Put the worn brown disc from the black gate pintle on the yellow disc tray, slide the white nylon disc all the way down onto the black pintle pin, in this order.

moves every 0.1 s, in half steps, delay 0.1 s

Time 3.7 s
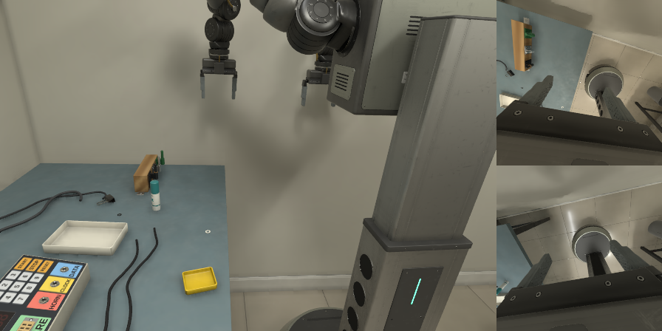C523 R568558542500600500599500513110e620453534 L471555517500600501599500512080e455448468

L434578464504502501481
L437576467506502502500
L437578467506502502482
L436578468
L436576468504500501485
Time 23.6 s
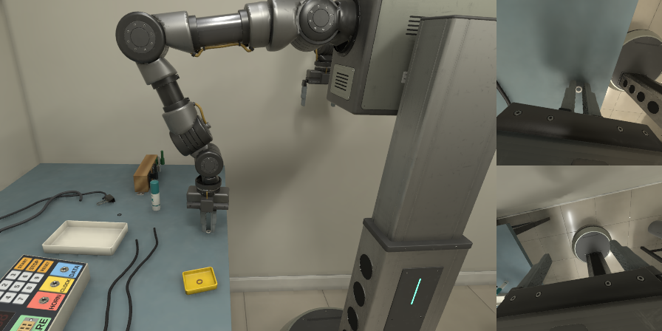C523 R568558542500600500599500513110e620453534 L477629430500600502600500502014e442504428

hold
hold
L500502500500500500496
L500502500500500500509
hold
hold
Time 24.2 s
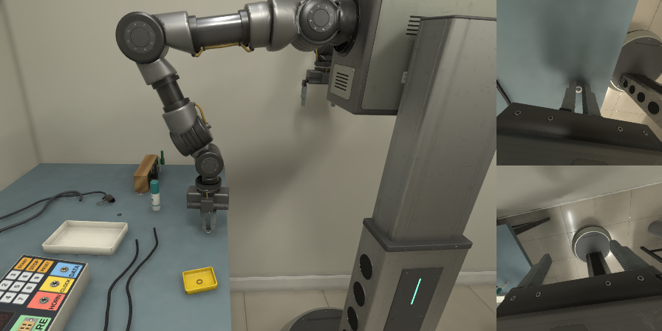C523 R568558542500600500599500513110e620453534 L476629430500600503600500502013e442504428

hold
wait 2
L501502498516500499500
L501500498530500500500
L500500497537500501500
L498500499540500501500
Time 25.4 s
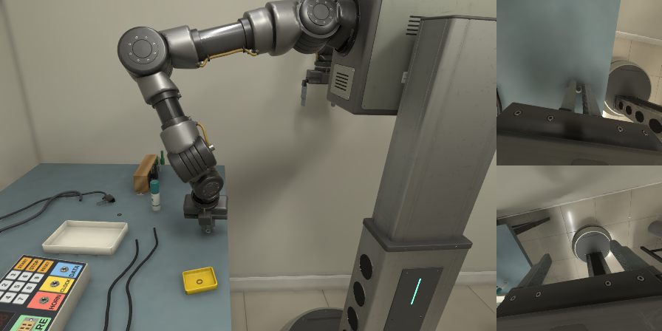C523 R568558542500600500599500513110e620453534 L476628430499591542600500502013e446515418

L493464515494500498500
L488450526483500499500
L483448532473500499500
L479442540466502499500
L479440544464502497500
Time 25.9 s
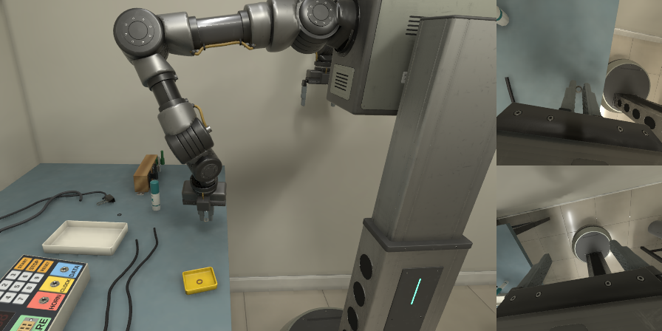C523 R568558542500600500599500513110e620452534 L474618435499596530600500503014e441497428

L481446538470500500500
L485460526478500498500
L493478512488500499500
hold
hold
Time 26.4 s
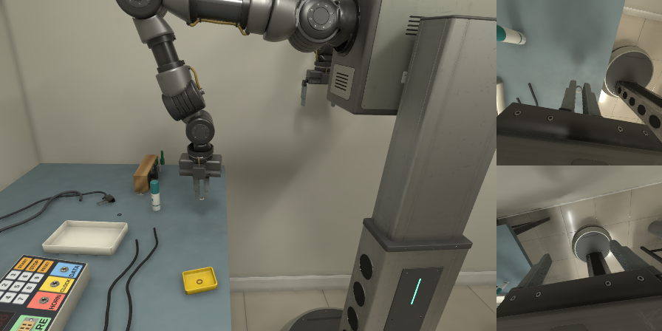C523 R568558542500600500599500513110e620452534 L470608442500599511600500502013e441482434

hold
hold
L484496518e501488498
L463490537500498500500e503476500
L441484560
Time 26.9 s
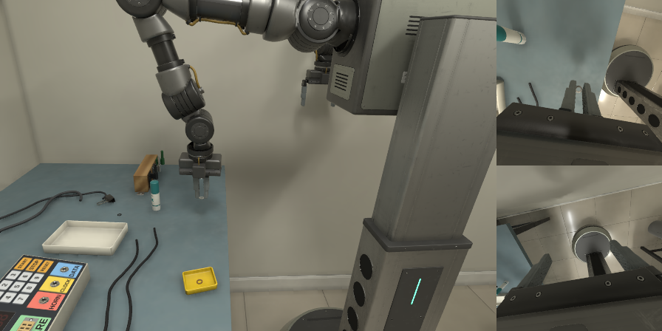C523 R568558542500600500599500513110e620453534 L469608443500599511600500502013e441481434

L429482572497496500500
L422480581497496500500
L421480583497496500500
L422480584500496500500
L421480583500496500500
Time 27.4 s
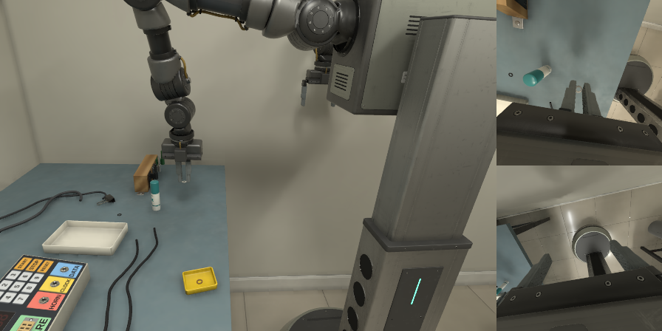C523 R568558542500600500599500513110e620452534 L450603463500600510600500505013e442475436

L420478584500496500500
L420480584499496502500
L425482581499496502500
L430484575499496502500
L444488560
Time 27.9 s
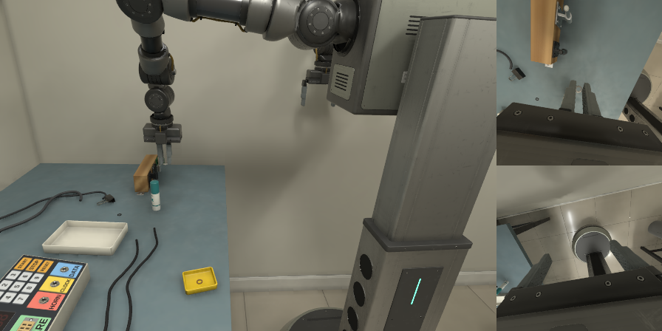C523 R568558542500600500599500513110e620452534 L431599483500600509600500508013e440485436

L460498542500498500500
L474508528
L483516519
L490512510
L496506505
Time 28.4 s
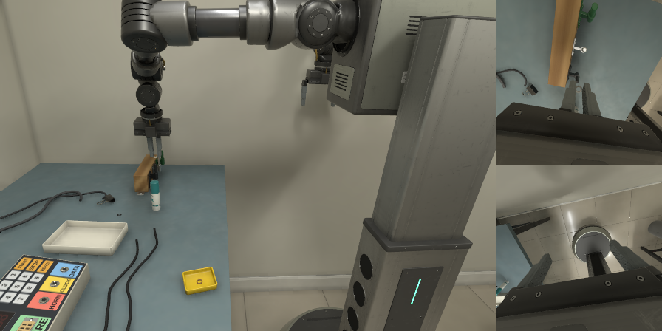C523 R568558542500600500599500513110e620452534 L423600492500600509600499510013e440500436

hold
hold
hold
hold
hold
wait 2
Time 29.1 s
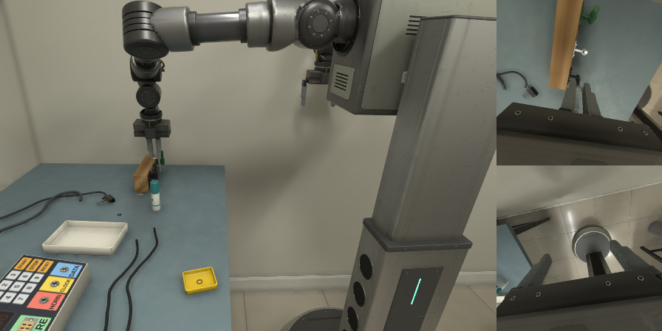C523 R568558542500600500599500513110e620452534 L422600493499600509600500510013e441500436

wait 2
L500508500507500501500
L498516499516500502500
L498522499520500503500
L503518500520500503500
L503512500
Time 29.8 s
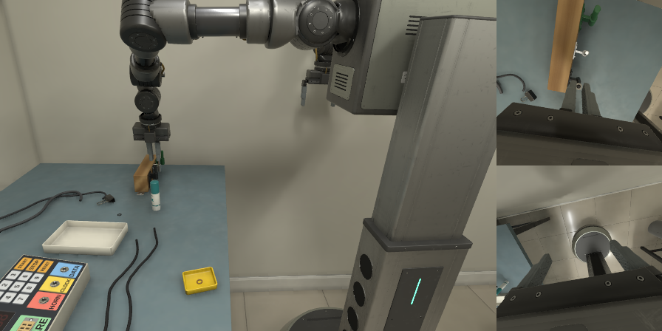C523 R568558542500600500599500513110e620452534 L422603492498598519600500510012e440493436

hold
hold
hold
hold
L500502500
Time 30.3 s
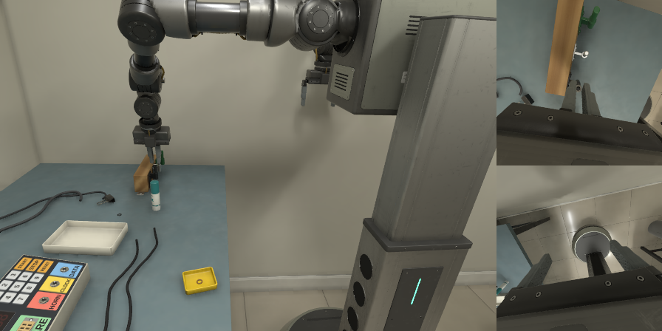C523 R568558542500600500599500513110e620452534 L422604492498597522600500510012e440492436

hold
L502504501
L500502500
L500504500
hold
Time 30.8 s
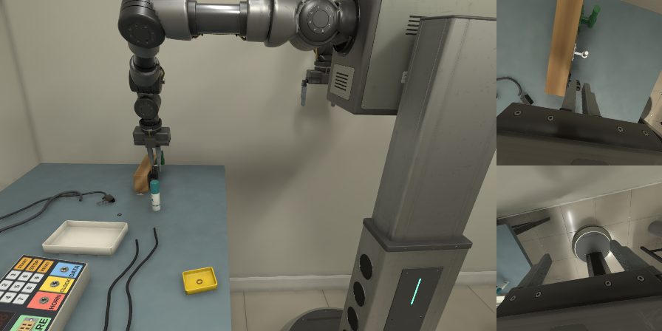C523 R568558542500600500599500513110e620452534 L422605492498597522600500510012e440493436

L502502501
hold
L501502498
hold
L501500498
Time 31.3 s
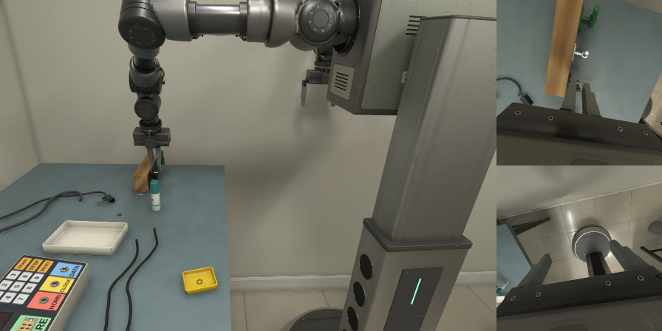C523 R568558542500600500599500513110e620452534 L422606492498597522600500510012e440494435

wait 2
L500498500501500498507
hold
L500500500500500500500
hold
L502506501
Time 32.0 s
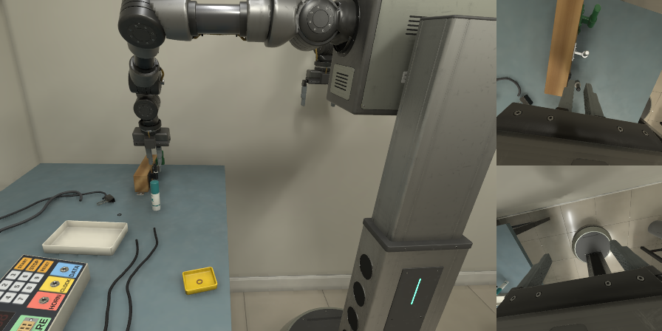C523 R568558542500600500599500513110e620452534 L422606492498597523600500510019e440494435

L501518498
L501528498
L501532498
L501528498
L501522498
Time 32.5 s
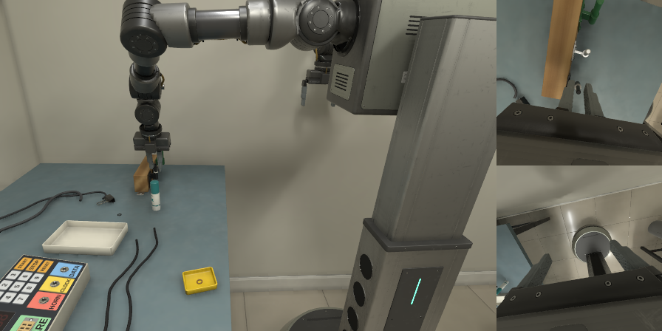C523 R568558542500600500599500513110e620452534 L422611492498597522600500510019e441501434

L500514500
L502506501
hold
hold
hold
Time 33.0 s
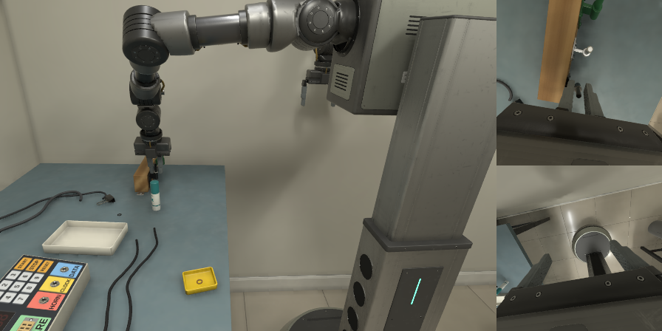C523 R568558542500600500599500513110e620452534 L423614492498597523600500510019e441503434

L500500500500500500497
hold
L500498500500500500497
L500498500
L503498500500500500497
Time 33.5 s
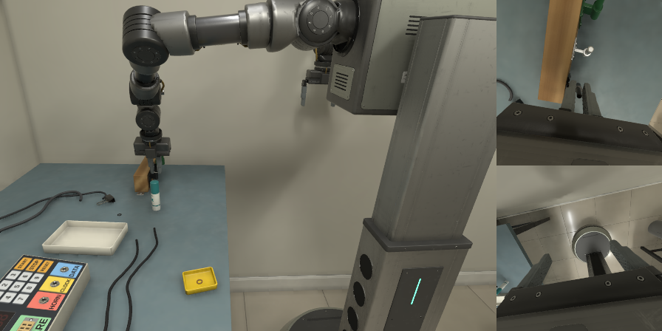C523 R568558542500600500599500513110e620452534 L422614492498597522600500510013e441503434

hold
hold
L503500500500500500496
L503500500500500500509
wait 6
L502502501
hold
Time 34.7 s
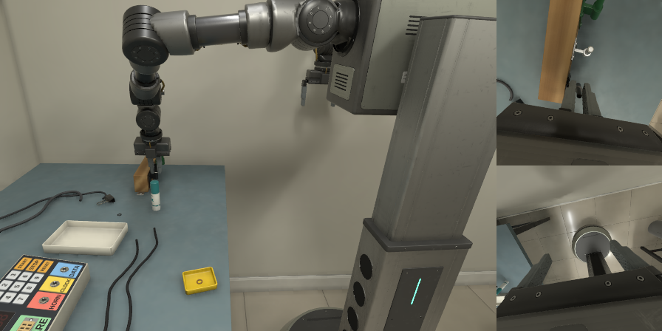C523 R568558542500600500599500513110e620452534 L422614492497597522600500510014e441503434

hold
hold
L501500498500500500510
L501500498500500500506
hold
L500498500
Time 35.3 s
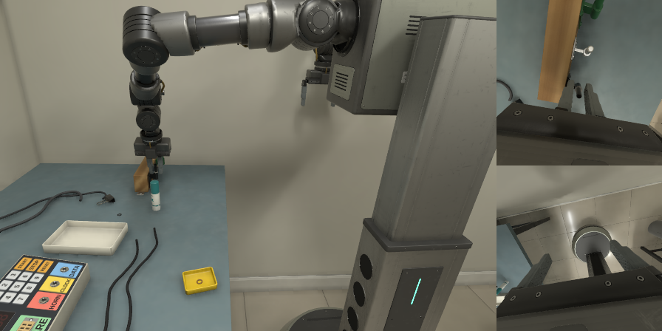C523 R568558542500600500599500513110e620452534 L423614492498597522600500510020e441504434

hold
hold
L500486500
L500462500
L502438501
L504428498
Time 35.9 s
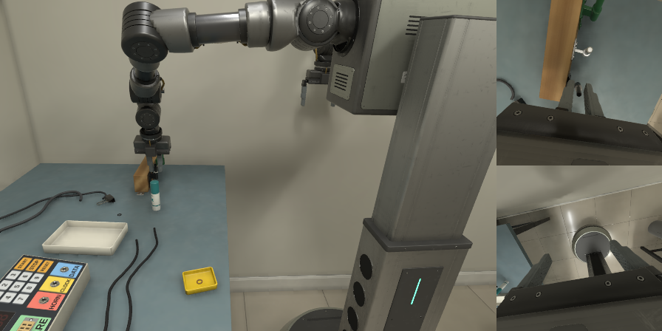C523 R568558542500600500599500513110e620452534 L422609492497597523600500510020e440496435

L509422492
L515416484
L520420477
L520434477
L515458484
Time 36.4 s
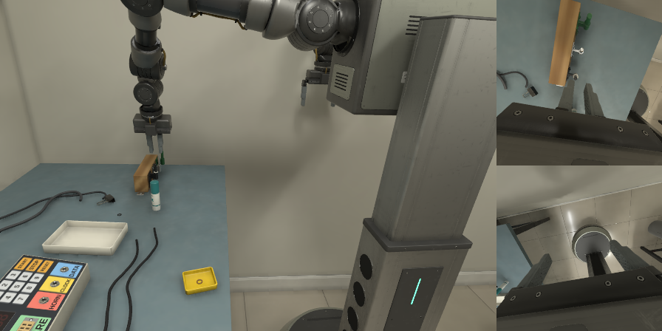C523 R568558542500600500599500513110e620453534 L425590489497597522599501510020e443470438

L508480493
hold
hold
hold
hold
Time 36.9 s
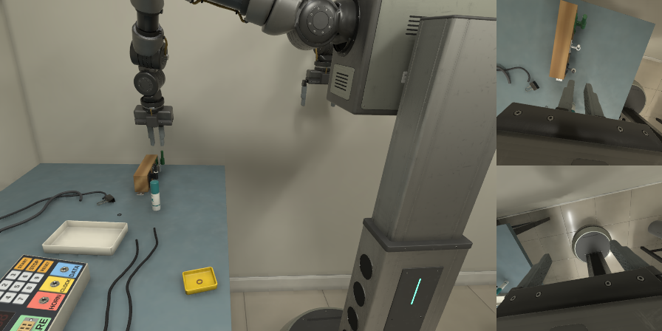C523 R568558542500600500599500513110e620452534 L427586488498597522600500510020e443467438

hold
hold
hold
hold
hold
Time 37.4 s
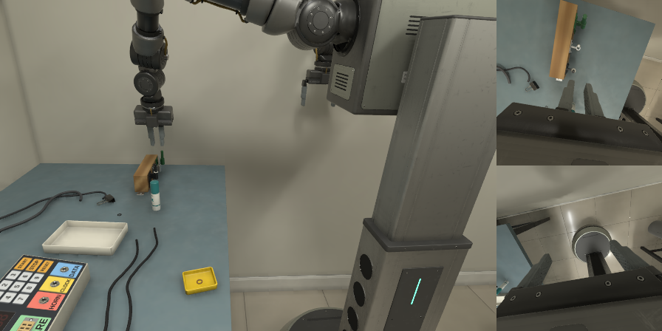C523 R568558542500600500599500513110e620452534 L427586488498597522600500510020e443467438

hold
hold
hold
L500500500
hold
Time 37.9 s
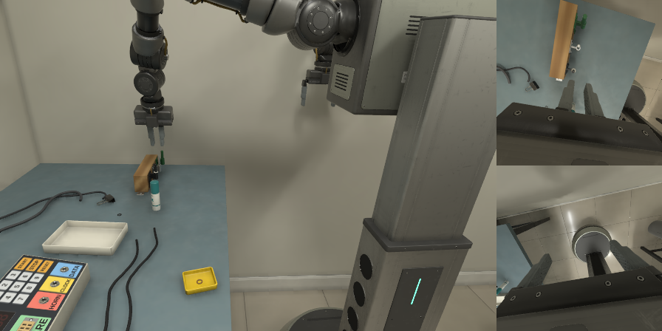C523 R568558542500600500599500513110e620452534 L427586488498597522600500510020e443467438

hold
hold
hold
hold
hold
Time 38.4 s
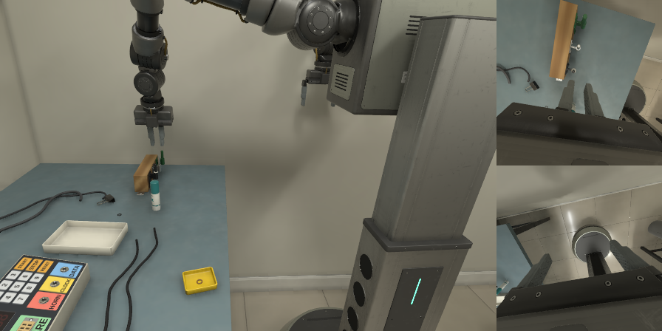C523 R568558542500600500599500513110e620452534 L427586488498597522600500510020e443467438

done
